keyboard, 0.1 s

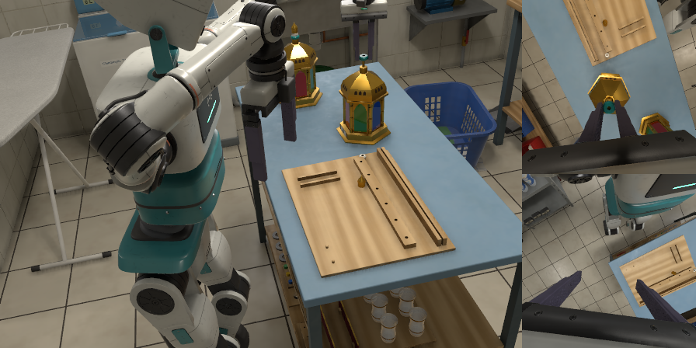R -33 580 876, 0 100 0, 43 0 90, 128. L 238 707 1563, 0 100 0, -100 0 8, 27. Base. Camera 982, -6 58 81, 99 10 0

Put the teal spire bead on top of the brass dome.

L> f4 x27
